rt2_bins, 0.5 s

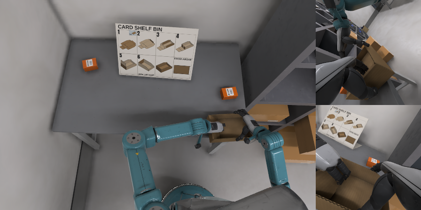R 499 -123 65, 2 35 -93, 100 4 4, 96, tips 17 -23 116, 22 116 117, 5 118 118. L 479 -5 37, 22 -1 -98, -22 97 -6, 45, tips 15 -22 124, 21 -84 125, 4 -81 125. Base. Camera 141 238 1167, 37 4 -93, 9 -100 -1

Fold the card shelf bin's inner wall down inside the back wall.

0 128 128 128 128 128 128 0 128 128 128 128 127 129 128 127 129 127 128 128 129 129 129 150 128 124 128 128 128 128 128 128 128 128 128 128
